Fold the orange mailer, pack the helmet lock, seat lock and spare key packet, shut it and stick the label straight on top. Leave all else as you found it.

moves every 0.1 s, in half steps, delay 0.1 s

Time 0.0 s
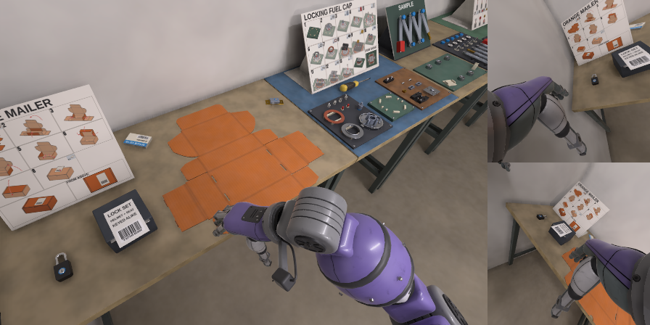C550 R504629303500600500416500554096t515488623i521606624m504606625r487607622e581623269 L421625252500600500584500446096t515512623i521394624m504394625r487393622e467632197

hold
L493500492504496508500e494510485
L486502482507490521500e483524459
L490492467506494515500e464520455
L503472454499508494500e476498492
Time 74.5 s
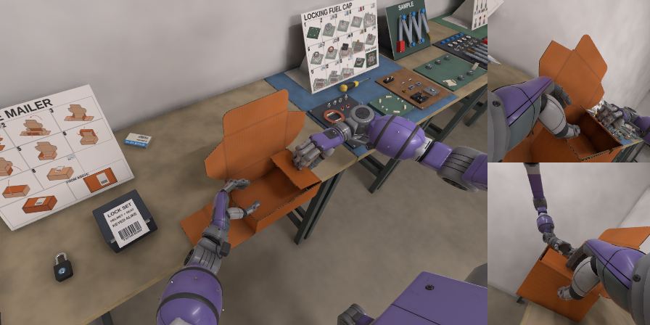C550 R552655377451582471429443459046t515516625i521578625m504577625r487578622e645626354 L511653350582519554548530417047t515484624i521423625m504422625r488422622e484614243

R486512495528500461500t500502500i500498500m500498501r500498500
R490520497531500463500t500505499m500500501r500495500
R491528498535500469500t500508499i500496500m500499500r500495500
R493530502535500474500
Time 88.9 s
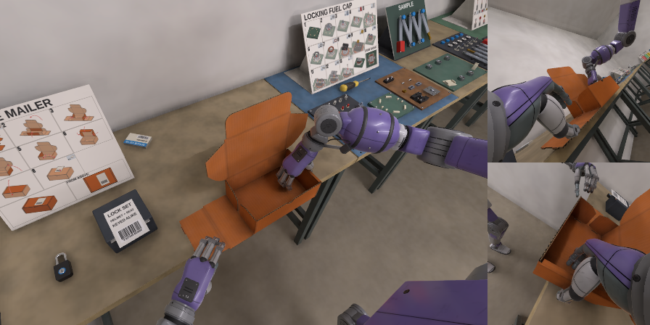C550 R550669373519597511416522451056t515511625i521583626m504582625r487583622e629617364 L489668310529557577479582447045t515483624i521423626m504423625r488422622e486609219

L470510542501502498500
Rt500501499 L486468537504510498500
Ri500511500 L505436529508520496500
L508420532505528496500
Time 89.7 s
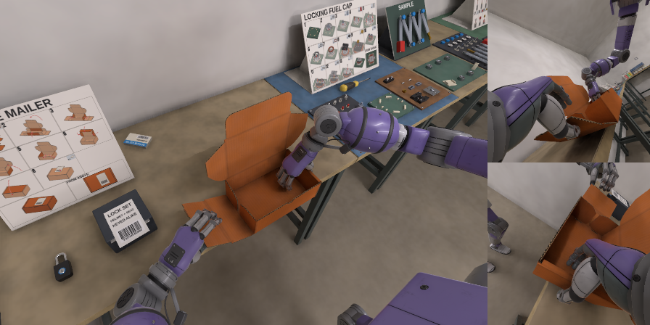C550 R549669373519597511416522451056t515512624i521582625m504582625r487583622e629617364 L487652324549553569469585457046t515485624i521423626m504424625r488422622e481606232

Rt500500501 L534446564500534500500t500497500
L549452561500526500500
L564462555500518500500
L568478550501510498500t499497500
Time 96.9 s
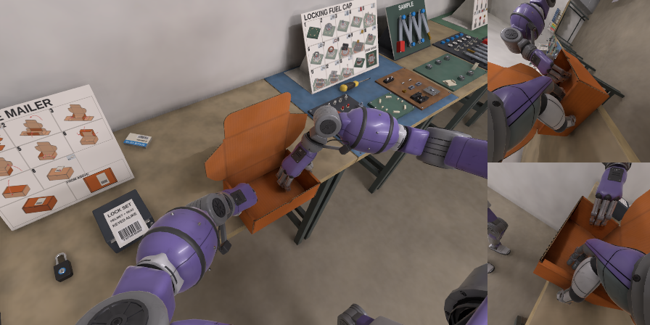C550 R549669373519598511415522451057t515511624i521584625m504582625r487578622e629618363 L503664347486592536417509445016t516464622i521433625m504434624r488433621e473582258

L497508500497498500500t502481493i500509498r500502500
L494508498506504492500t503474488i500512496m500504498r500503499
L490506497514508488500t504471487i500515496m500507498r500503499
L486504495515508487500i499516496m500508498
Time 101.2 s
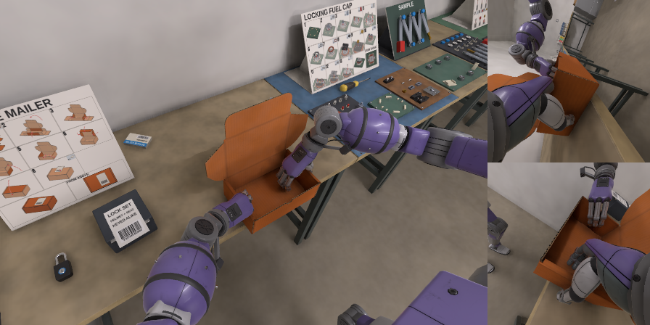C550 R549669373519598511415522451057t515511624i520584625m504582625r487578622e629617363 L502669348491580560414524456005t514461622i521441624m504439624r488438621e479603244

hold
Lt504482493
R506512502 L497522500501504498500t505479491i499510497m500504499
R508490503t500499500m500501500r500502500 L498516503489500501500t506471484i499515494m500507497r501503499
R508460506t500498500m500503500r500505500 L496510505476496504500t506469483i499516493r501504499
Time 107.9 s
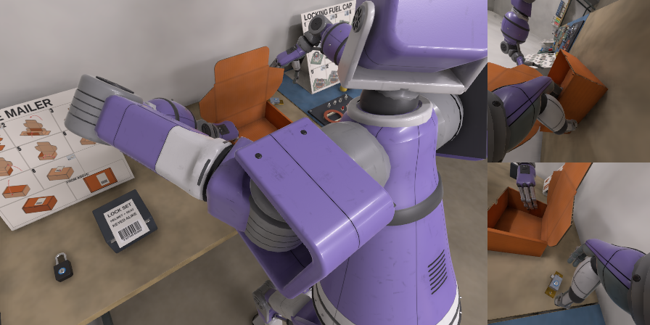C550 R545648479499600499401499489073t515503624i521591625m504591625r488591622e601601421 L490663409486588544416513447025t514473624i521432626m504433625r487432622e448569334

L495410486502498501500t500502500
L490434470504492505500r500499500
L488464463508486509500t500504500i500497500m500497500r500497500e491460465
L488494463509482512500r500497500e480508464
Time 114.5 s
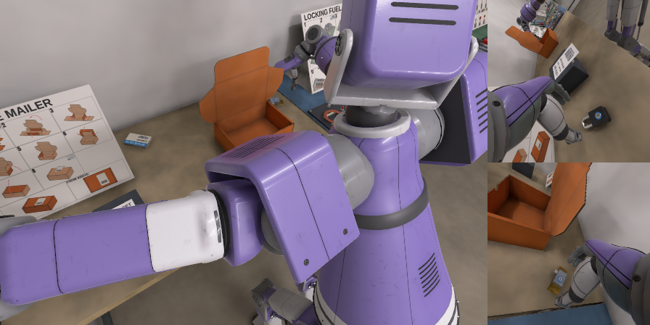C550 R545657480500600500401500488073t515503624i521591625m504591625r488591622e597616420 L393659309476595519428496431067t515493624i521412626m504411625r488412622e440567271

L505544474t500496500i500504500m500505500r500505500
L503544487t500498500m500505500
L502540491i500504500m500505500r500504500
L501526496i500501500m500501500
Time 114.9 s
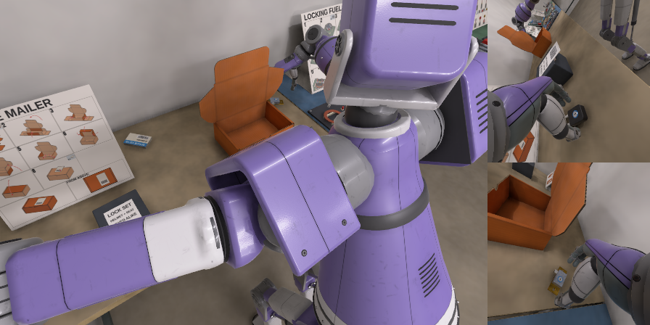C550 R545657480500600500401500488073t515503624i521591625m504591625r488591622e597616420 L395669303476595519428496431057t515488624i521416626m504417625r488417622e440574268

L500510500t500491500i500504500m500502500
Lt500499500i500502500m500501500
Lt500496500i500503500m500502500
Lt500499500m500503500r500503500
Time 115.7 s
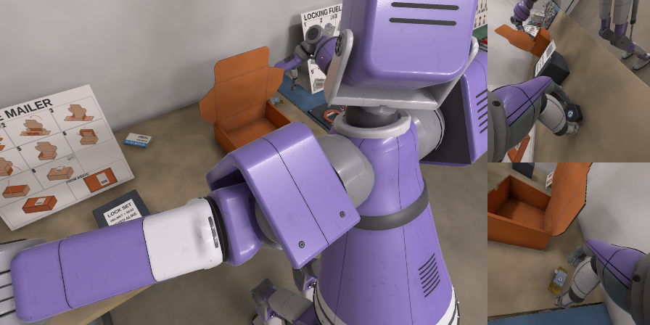C550 R545657480500600500401500488073t515503624i521591625m504591625r488591622e597616420 L395671303476595520428496431034t515477625i521426626m504428626r488428622e440576268

Lt501490497i500503498m500502498
Lt502477492i500509497m500506497
Lt503469489i499515496m500509497
L500496500t502473490m501510497
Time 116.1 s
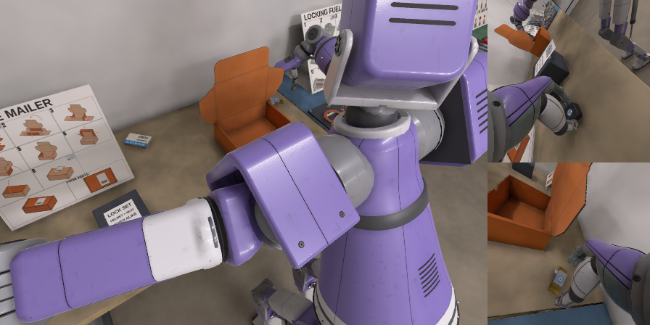C550 R545657480500600500401500488073t515503624i521591625m504591625r488591622e597616420 L395671303476595519428496431029t516472623i521429625m504428625r488431622e440576268

L500476500t501479494i500514497r500503500
L500458500t500483495i500514497
L500462500t500481494i500514497
L500478500t500480493m500510497
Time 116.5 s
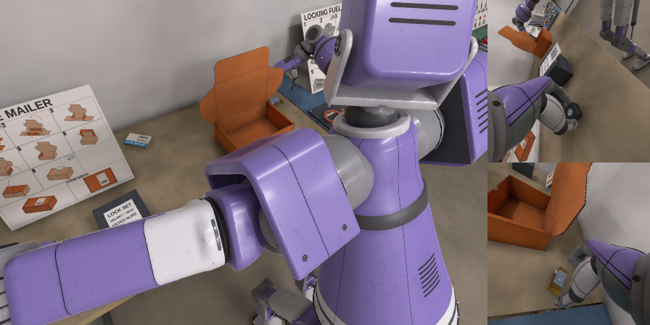C550 R545657480500600500401500488073t515503624i521591625m504591625r488591622e597616420 L395666303476595520428496431029t516473624i521429625m504428625r488433622e441573266

L500490500t501476491i499515496m500511497
Lt501473490i499517496
Lt502471489i499518495m500512496
Lt502472489
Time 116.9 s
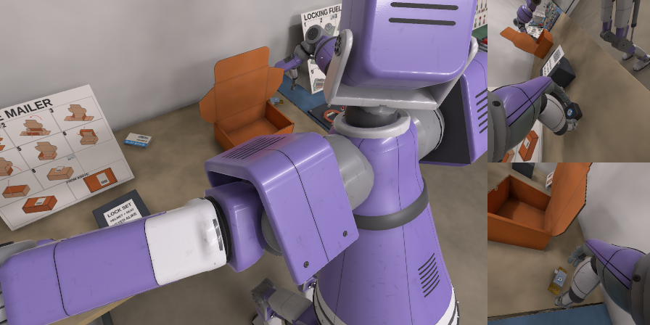C550 R545657480500600500401500488073t515503624i521591625m504591625r488591622e597616420 L395664303476595519428496431028t516472623i521429625m504428625r488434622e441571266

Li500518495
hold
hold
L500498503
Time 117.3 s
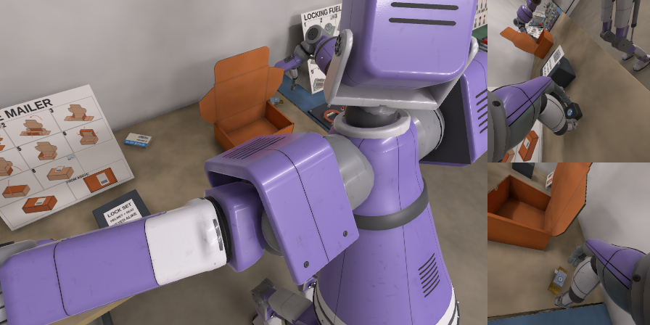C550 R545657480500600500401500488073t515503624i521591625m504591625r488591622e597616420 L395664303476595519428496431028t516472623i521429625m504428625r488434622e441571266

hold
hold
hold
L508462509e506460502
L519426518504502501500e513428500
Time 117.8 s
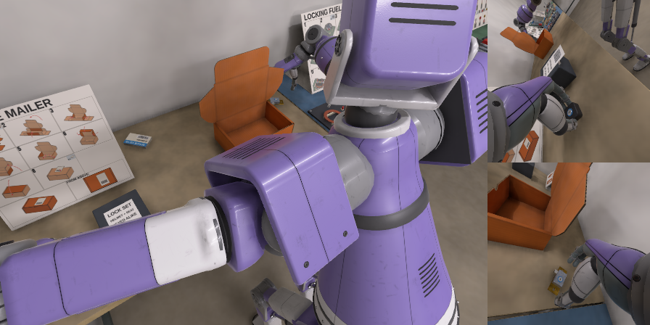C550 R545657480500600500401500488073t515503624i521591625m504591625r488591622e597616420 L395664303476595519428496431028t516472623i521429625m504428625r488434622e441571266

L533420526519508505500e523434480
L547440531537516508500e527464462
L557448541548522510500e526482457
L563450549549524508500e523488464
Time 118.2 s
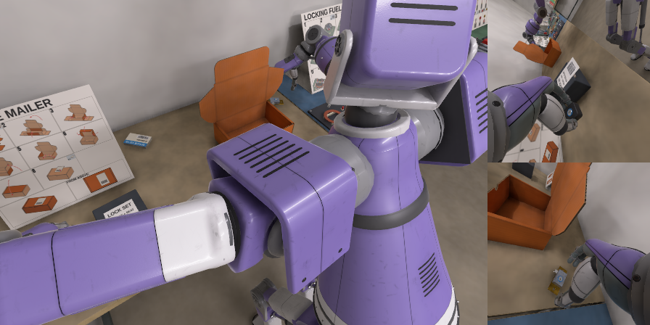C550 R545657480500600500401500488073t515503624i521591625m504591625r488591622e597616420 L401649309474590534424503435028t516472623i521429625m504428625r488434622e446559262

L572450561548522507500t501473490m501513496
L577450567545520507500
L579454571539518505500
L579460574536516503500
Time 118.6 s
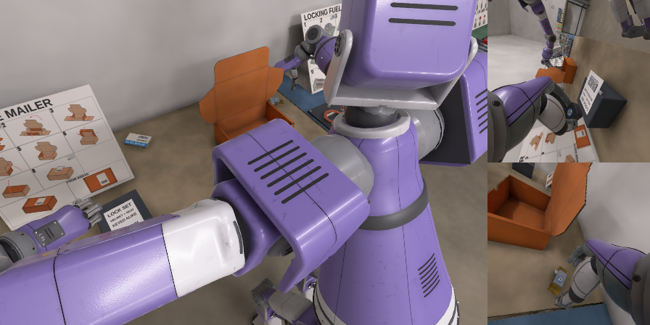C550 R545657480500600500401500488073t515503624i521591625m504591625r488591622e597616420 L416638323477571567414518452028t516472623i521429625m504428625r488434622e450556255

L582466577530514500500
L586470582527512501500
L584476581522508502500
L587480583518506499500
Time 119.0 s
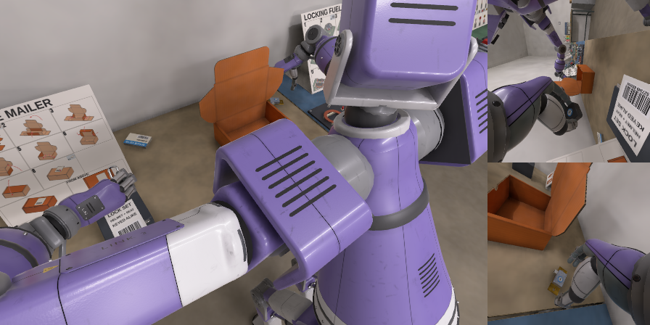C550 R545657480500600500401500488073t515503624i521591625m504591625r488591622e597616420 L434629340483553583410525465028t516472623i521429625m505428625r488434622e452558252

L586486585514504498500
L586492585510502497500
L587496587506500495500
L586502585
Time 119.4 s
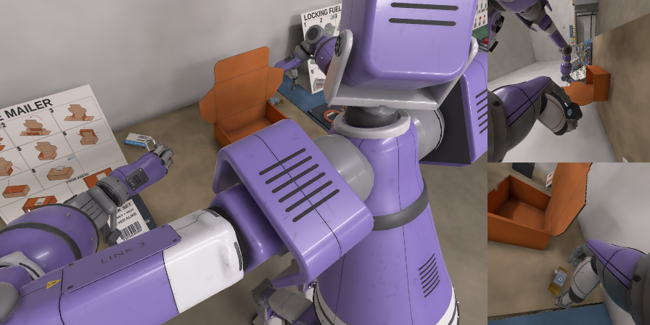C550 R545657480500600500401500488073t515503624i521591625m504591625r488591622e597616420 L452626358486544589409529471028t516472623i521429625m505428625r488434622e449566252

L583508582499496494500
L575510576496494495500
L561508568495492494500
L544504554496492495500
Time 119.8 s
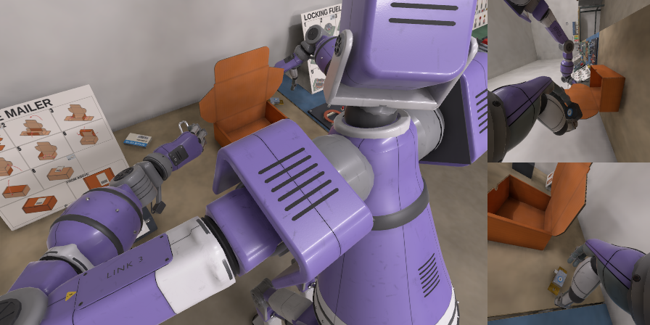C550 R545657480500600500401500488073t515503624i521591625m504591625r488591622e597616420 L470627376486545588410532469028t516472623i522429625m505428625r488434622e445589258

L540504546495494496500
L538506542494494495500
L543508546492492494500
L556514561486488492500e475506604
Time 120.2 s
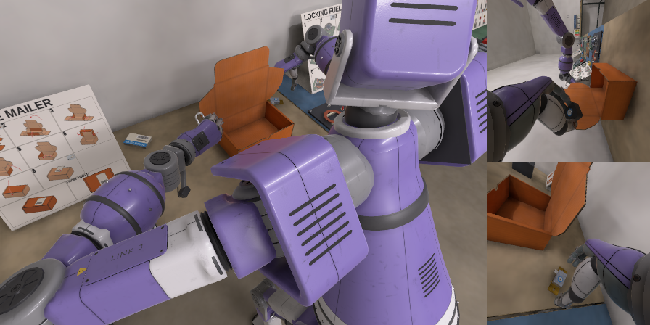C550 R545657480500600500401500488073t515503624i521591625m504591625r488591622e597616420 L479629386483549586413534463028t516472623i521429625m505428625r488434622e441595269

L571520578479484491500
L582526587470480490500
L583526589466474489500m500514495
L576526584459470488500e533498680
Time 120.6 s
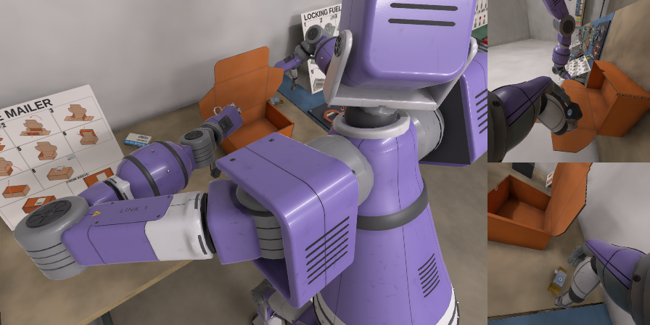C550 R545657480500600500401500488073t515503624i521591625m504591625r488591622e597616420 L493633402477562575421533449028t516472623i521429625m505428625r488434622e437597298

L570524577457468487500e550484668
L560520569454468487500
L550516559454468487500
L544512552454466487500
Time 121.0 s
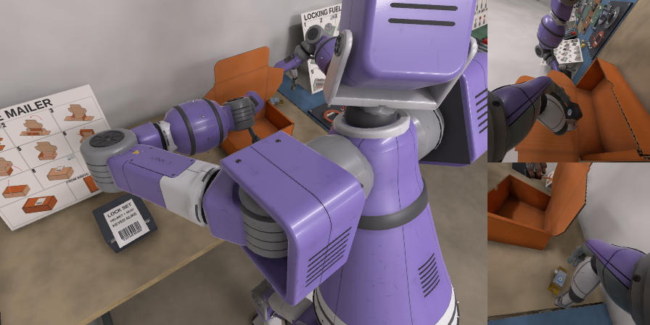C550 R545657480500600500401500488073t515503624i521591625m504591625r488591622e597616420 L507640417469583546438519424028t516472623i521429625m504428625r488434622e446595333

L537518544459468488500
L530536536471480492500
L524560528484490495500
L512578514e526540512
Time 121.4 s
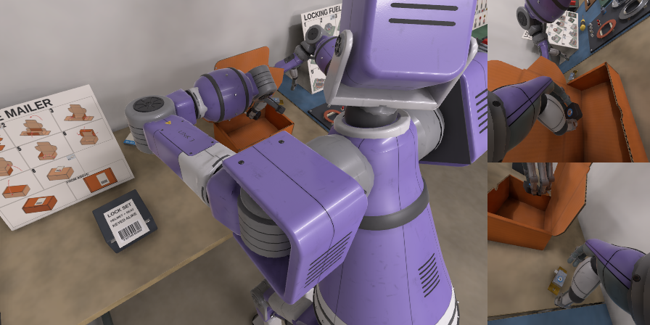C550 R545657480500600500401500488073t515503624i521591625m504591625r488591622e597616420 L515645426470595512456498410028t515472623i521429625m504428625r488434622e460592351

L505586504e516544499
L500580500e512544494
L500566500e509538495
L498550499
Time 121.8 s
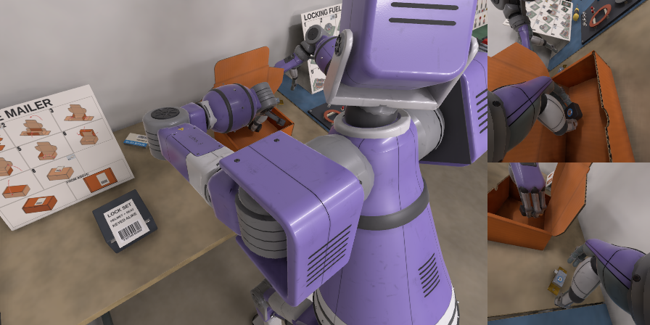C550 R545657480500600500401500488073t515503624i521591625m504591625r488591622e597616420 L517662427471595509457496410028t515472623i521429625m504428625r488434622e464601353

L500534500
L500518500
hold
hold
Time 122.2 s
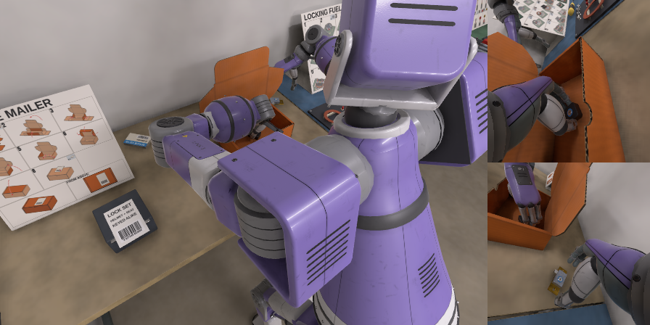C550 R545657480500600500401500488073t515503624i521591625m504591625r488591622e597616420 L517670427471595510457496410028t515472624i521429625m504429625r488434622e466606352

R483530499500504500500t500503500i500498500m500497500r500498500 Lt501481494i499512497m500510497
R471558498500508500500t500507500i500496500m500498500r500495500 Lt500494499i500504499m500503499
R474562498t500503500i500498500m500498500r500499500 Lt500501500i500499500m500499500r500499500
R490548500t500505500i500495500m500495500r500496500
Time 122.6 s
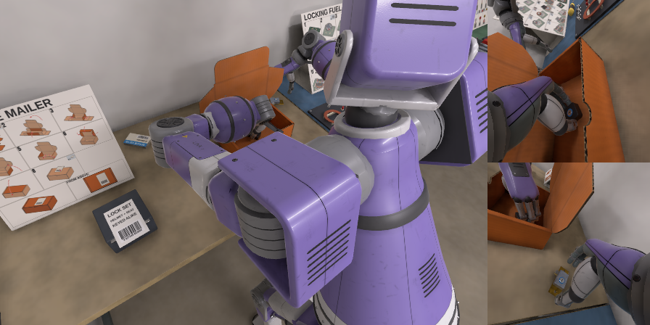C550 R542663480500600500400500491068t515506624i521589625m504589625r488589622e595618419 L517670427471595510457496410029t515473624i521429625m504428625r488434622e466606352

R497538500r500496500 Li500499500m500499500r500498500
R498532499t500505500i500495500m500495500 Lt500500499i500499500m500499500r500498500
R497518500t500502500i500498500m500499500r499496500 Lt500506500i500494500m500495500r500493500
Rt500511499i500494500m500497500 Lt500510500i500492500m500494500r500490500
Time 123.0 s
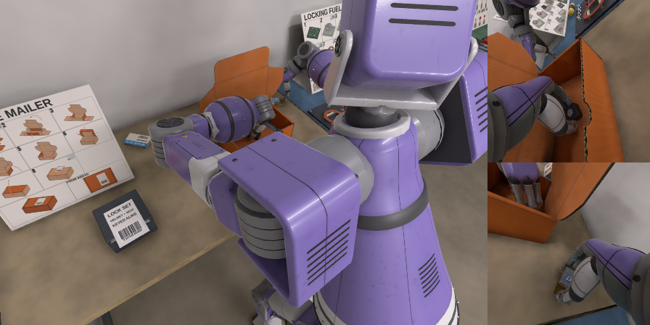C550 R540671480500600500400500492058t515511624i521584625m504584625r488584622e592619418 L517670427471595510457496410033t515475624i521427625m504427626r488432622e466606352

Rt501521497i500488499m500494499 Li500495500m500496500
Rt501524496i500486499m500493499r500495500 Lt500504501i500499500m500500499
Rt500511499i500493500m500495500r500499500 Li500501500m500501500
Rt500504500i500495500m500497501r500492500 L500498500m500501500
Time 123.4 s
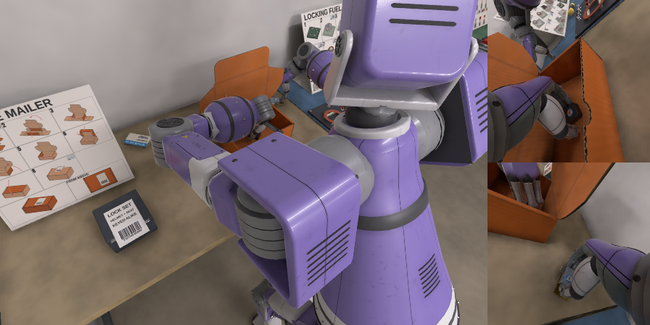C550 R540671480499600500400499492038t516524623i521575625m504578624r487581622e592619418 L517670427471595510457496410048t515484624i521421625m504422625r488422622e466606352

Rt500501500i500497500r500494500 L500482500i500501500
Rt500495501i500501500r500498500 L499458502i500501500
Rt500494501i500500501r500501500 L499426502
Rt500500501i500499500r500496500 L498402499t500501500i500499500m500499500r500499499e484440508
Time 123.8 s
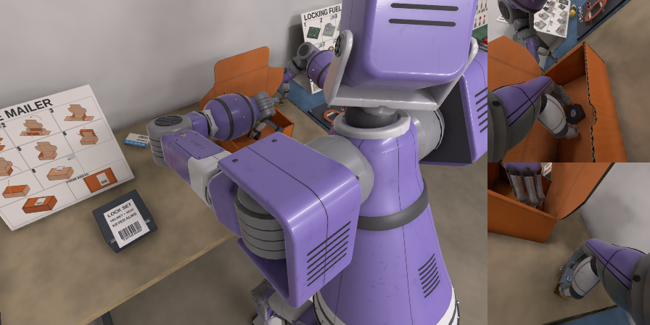C550 R540671480499600500400499492038t515523624i521575625m504576625r487574622e592619418 L517666427471595510457497410046t515484625i521422625m504423625r488422622e465604352

Rt500512498i500493499m500497499 L500392490i500499500
Rt502523494i500487497m500494498 L500394477503496500500t500503500i500498500m500497500r500498500
Rt503532489i499482495m500491497 L492412455515482494500t500503500i500497500m500497500r500497500
Ri499481496m500491498 L483428437530468488500i500498500m500498500
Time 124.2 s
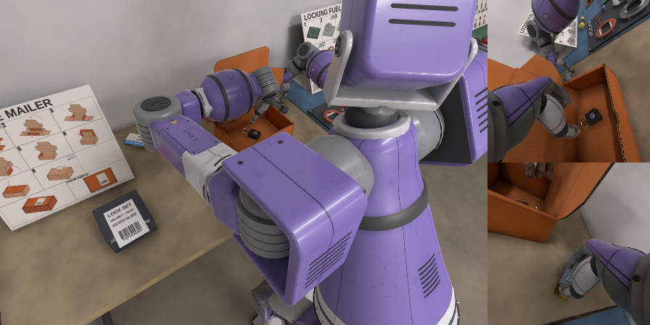C550 R540671480500600500400500492036t515524624i521574625m504575625r487571622e592619418 L517644425471595511458498409049t515485625i521421625m504421625r488421621e461592352

Rt503530489i499480495m500489497r500499500 L468438427535460484500t500504500i500496500m500496500r500496500
L454438426535456481500t500502500i500498500m500498500r500498500e452506438
L432440434530454478500t500505500i500495500m500495500r500495500e451502426
R501506498 L410446446524454476500t500502500i500498500m500498500r500498500e451500416
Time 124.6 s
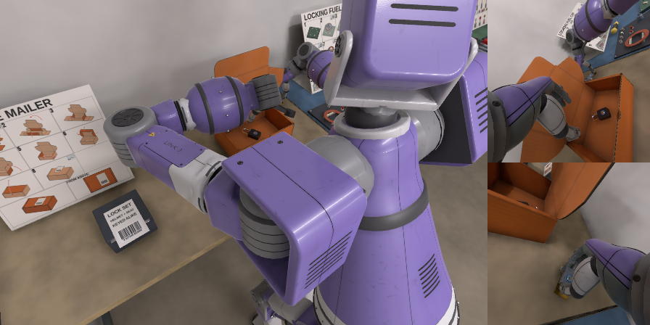C550 R540671480499600500400499492034t515525624i521574625m504574625r487570622e592619418 L511629411476593526485523404056t515489625i521418625m504417625r487417621e450592340

R500500500 L391458464517454475500t500506500i500494500m500494500r500494500e454502409
R500492500 L379472480511454476500t500503500i500497500m500498500r500497500e460498408
R500476500 L374488496506458479500t500507500i500493500m500494500r500494500e468498414
R501462498 L374502506502462481500t500503500i500497500m500497500r500497500e478498430
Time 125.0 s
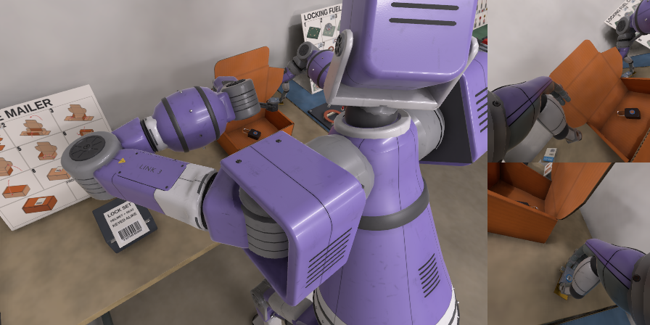C550 R540670479500600500400500492034t516525624i520574625m503574625r487569622e592619418 L486620402484593533526536410067t515494625i521412625m504412625r487411622e439592317

R502464501 L372514515499464482500t500507500i500494500m500493500r500494500e488496447
R500476500 L376524520495466484500t500504500i500497500m500496500r500497500
R499486502 L378532524493466487500t500506500i500494500m500494500r500494500
R500492500 L382542528490466487500r500496500
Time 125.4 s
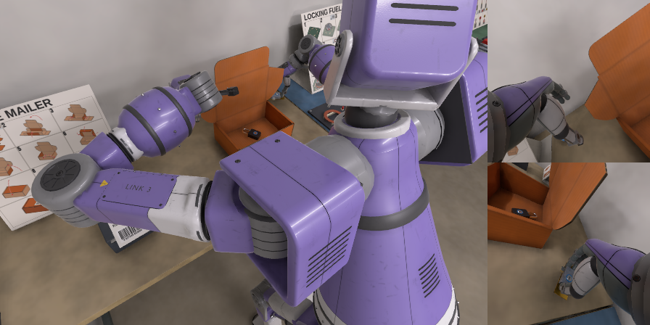C550 R540664479500600500400500492034t516525624i520574625m503574625r487569622e594618419 L460623406488596527553529420080t515501625i521406625m504406625r487406622e437592309

R500494500 L388548527489466489500t500505500i500495500m500494500r500494500
R500494500 L389554525485466491500m500496500
R500494500 L392562525482466494500t500505499i500495500m500495500r500495500e511506544
R500492500 L398566524479464494500
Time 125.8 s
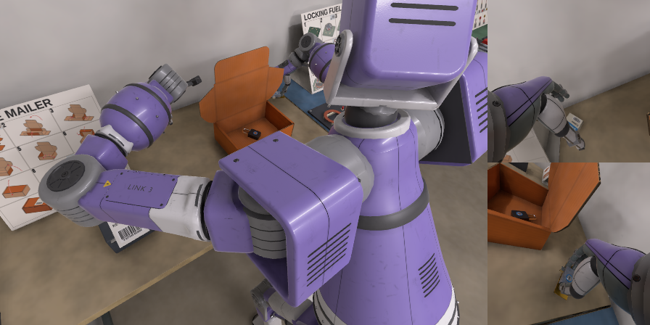C550 R540663479500600500400500492034t516525624i520574625m503574625r487569622e594618419 L438632410492598516571517432091t515506625i521400625m504400625r487400622e438594312

R500492500 L403572521475458496500t500505499i500496499m500495500r500495500
R500494500 L412576518471456498500
R500496500t502529490 L429576510473464502500
R500494500 L446568504480476502500
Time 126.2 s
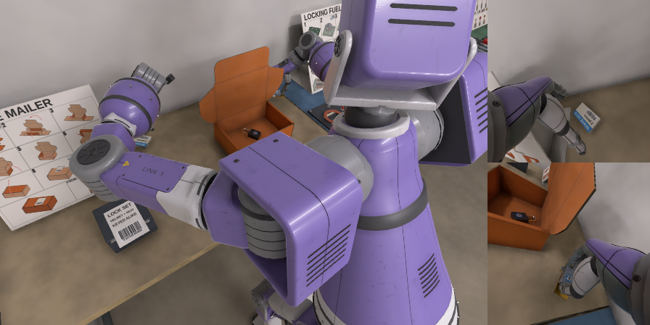C550 R540661479500600500400500492034t516525624i520574625m503574625r487569622e594618419 L415650414495600493590501457096t515512623i521395624m504394626r487394622e446597332

L472542501489488504500
L492516501
hold
hold
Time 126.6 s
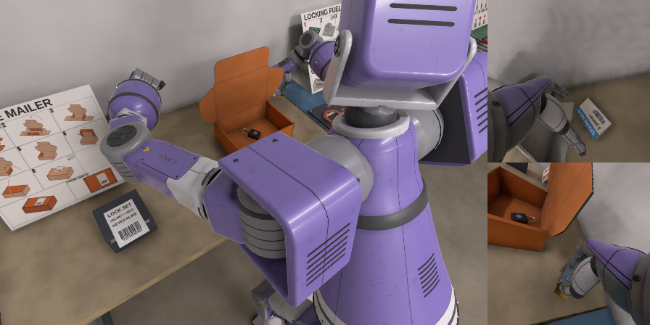C550 R540661479500600500400500492034t515525624i520574625m503574625r487569622e594618419 L410657414495599486593500464096t515512623i521395624m504394626r487393622e450599337

hold
hold
R519468502
R540442501501502498500
